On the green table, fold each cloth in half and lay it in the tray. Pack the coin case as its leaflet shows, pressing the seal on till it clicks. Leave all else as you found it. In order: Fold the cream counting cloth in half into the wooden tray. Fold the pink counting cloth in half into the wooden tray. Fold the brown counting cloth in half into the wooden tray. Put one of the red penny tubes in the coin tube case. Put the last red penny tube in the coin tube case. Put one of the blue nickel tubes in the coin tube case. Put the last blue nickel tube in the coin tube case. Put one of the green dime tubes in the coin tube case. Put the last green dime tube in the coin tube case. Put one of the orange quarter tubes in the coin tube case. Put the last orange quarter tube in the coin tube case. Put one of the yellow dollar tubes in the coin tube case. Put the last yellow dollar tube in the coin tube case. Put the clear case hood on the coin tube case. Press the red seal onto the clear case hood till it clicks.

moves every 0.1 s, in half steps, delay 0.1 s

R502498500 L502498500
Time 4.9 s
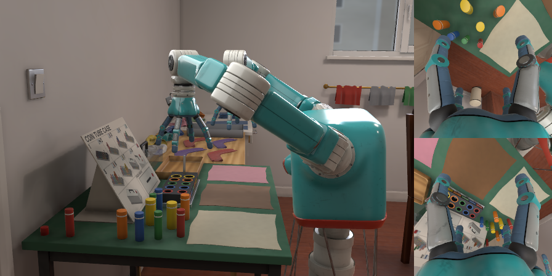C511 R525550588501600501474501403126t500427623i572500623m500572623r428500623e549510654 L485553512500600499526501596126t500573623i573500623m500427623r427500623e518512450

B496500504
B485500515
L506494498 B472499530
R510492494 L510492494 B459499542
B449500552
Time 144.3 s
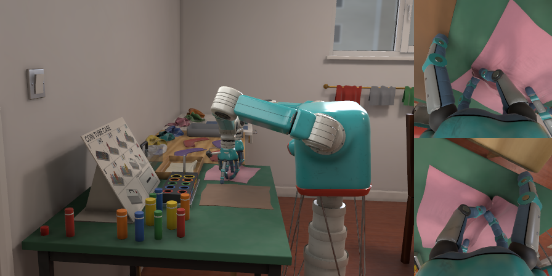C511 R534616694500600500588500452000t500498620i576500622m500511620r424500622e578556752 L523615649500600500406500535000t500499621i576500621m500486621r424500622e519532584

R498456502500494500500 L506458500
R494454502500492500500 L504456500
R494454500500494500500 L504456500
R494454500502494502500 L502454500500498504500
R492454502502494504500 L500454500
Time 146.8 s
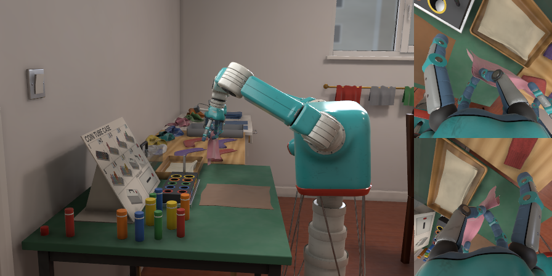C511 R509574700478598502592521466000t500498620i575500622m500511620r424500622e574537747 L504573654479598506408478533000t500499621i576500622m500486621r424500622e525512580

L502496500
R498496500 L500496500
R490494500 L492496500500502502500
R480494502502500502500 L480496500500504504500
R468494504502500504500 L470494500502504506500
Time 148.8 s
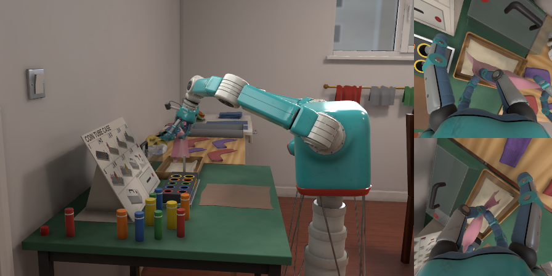C511 R473573704466594503588534466000t500498620i575500622m500511620r424500622e558539728 L469573656461591512419460542000t500499621i576500622m500486621r424500622e522522585

R462504504500500508500 L460504504500504508500
R466508502 L464510502500504508500
R470516502502500506500 L470518502502502508500
R474522500 L476522502502500508500
R482524502 L482522502502500506500
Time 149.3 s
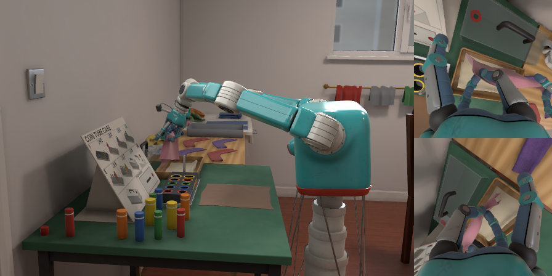C511 R463576705461592503586537467000t500498620i575500622m500511620r424500622e553541719 L459576657456589513423455545000t500499621i576500622m500486621r424500622e522528590

R488518502500500502500 L488518500502500504500
R496508500 L496508500
hold
hold
hold
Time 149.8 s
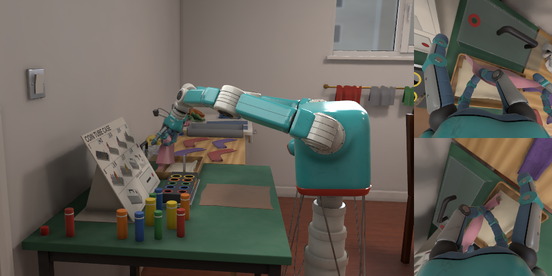C511 R459581705459591504586539467000t500498620i575500622m500511620r424500622e552543715 L455581658453587514424452544000t500499621i576500622m500486621r424500622e522531590

hold
hold
hold
hold
hold
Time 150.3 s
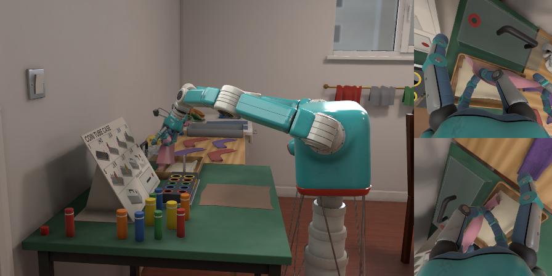C511 R459581705459591504586539467000t500498620i575500622m500511620r424500622e552543716 L455581658453587514424452544000t500499621i576500622m500486621r424500622e522531590

hold
hold
hold
hold
hold
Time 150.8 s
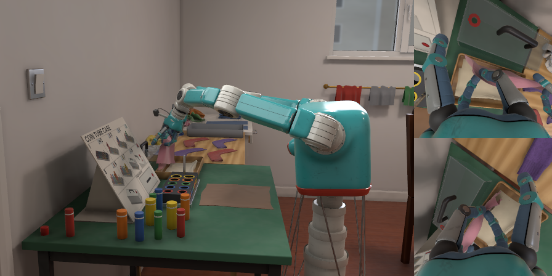C511 R459581705459591504586539467000t500498620i575500622m500511620r424500622e552543716 L455581658453587514424452544000t500499621i576500622m500486621r424500622e522531590

hold
hold
hold
hold
hold
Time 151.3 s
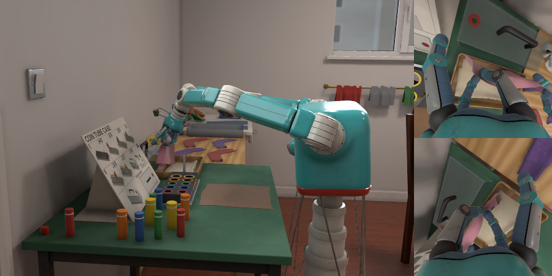C511 R459581705459591504586539467000t500498620i575500622m500511620r424500622e552543716 L455581658453587514424452544000t500499621i576500622m500486621r424500622e522531590

hold
hold
hold
R500500500 L504500500
R498502500 L508504498500500498500
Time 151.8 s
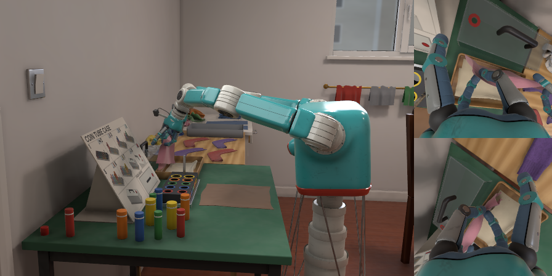C511 R459581705459591504586539467000t500498620i575500622m500511620r424500622e552543716 L455581658453587514424452544000t500499621i576500622m500486621r424500622e522531590

R498506500 L512508498498500496500
R500508498 L514510498498500496500
R502512500 L516512498498500496500
R502512500 L514512496498498496500
R502510500 L512514498
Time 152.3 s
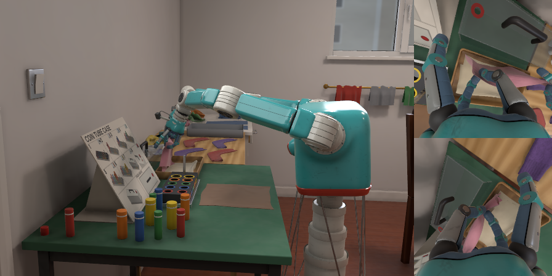C511 R459584705460591504586539467000t500498620i575500622m500511620r424500622e552544715 L458584657455588513423454545000t500499621i576500622m500486621r424500622e521531590

R504510500500500498500 L510514500500500496500
R506512500500500496500 L510514498
R508514498500500494500 L510516498498500498500
R508514500 L510514498498500498500
R508512500498500496500 L512512500500500496500
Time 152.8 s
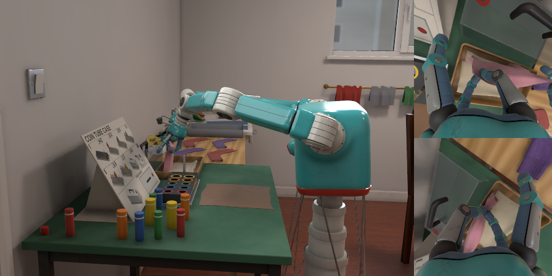C511 R460588705462593504587537467000t500498620i575500622m500511620r424500622e551546715 L461589657458590512421458545000t500499621i576500622m500486621r424500622e520533589

R510510500498500496500 L512512498500500496500
R512510498500500496500 L512512498498500496500
R516510500500500494500 L512510498498500496500
R516510500500500494500e506500510 L514510498498500496500
R516510496500500496500 L514510498500500496500
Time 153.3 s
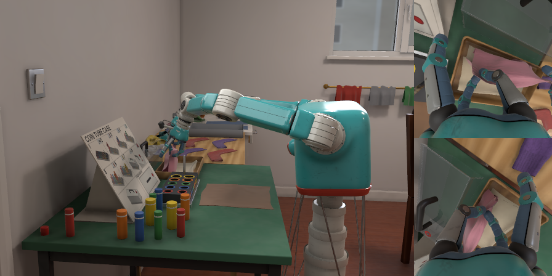C511 R463592705467594503589532466000t500498620i575500622m500511620r424500622e552548716 L464593657462592511420461545000t500499621i576500622m500486621r424500622e520534589

R518510498500500496500 L514508498500500496500
R520510500500500494500 L514508498
R518510498498500494500 L512508498498500496500
R518510496 L512508498498500496500
R518510498500500496500 L514508500498500496500
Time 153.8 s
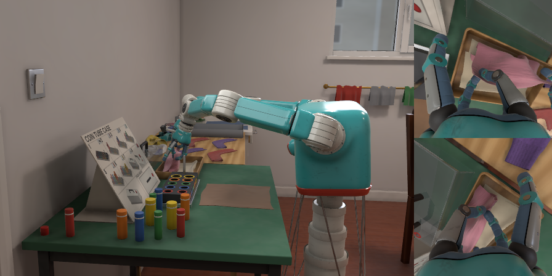C511 R467596704471596502590528466000t500498620i575500622m500511620r424500622e553549720 L467596656465593510418464546000t500499621i576500622m500486621r424500622e520535588

R518510500500500494500 L514508500
R516508498 L512508498500500496500
R516510498500500496500 L512508498500500496500
R516510498500500496500 L512508500
R516510498500500496500 L512508498498500498500
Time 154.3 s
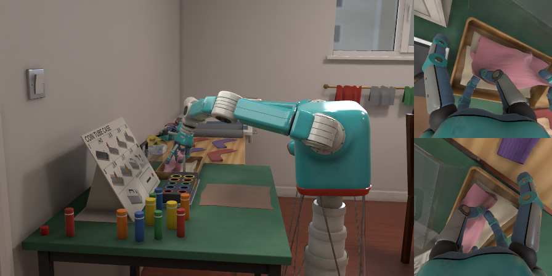C511 R471599704475597502591524466000t500498620i575500622m500511620r424500622e555551723 L470600656468594509417467546000t500499621i576500622m500486621r424500622e519536588

R518510498500500496500 L512508498498500496500
R518510498500500496500 L512508500
R516510498498500496500 L512508500500500498500
R514510500498500496500 L510508498500500498500
R516510500500500496500 L510506498500500496500
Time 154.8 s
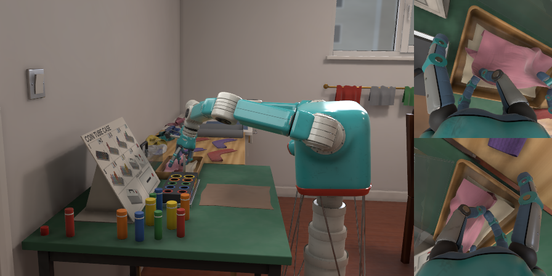C511 R475603704478598502592521466000t500498620i575500622m500511620r424500622e556553726 L473602656470595508417470546000t500499621i576500622m500486621r424500622e519537588

R516510498500500496500 L510506498
R516510498500500496500 L512506498500500498500
R514508498 L510506498498500498500
R510506498500500498500 L508504500
L506500500500500498500
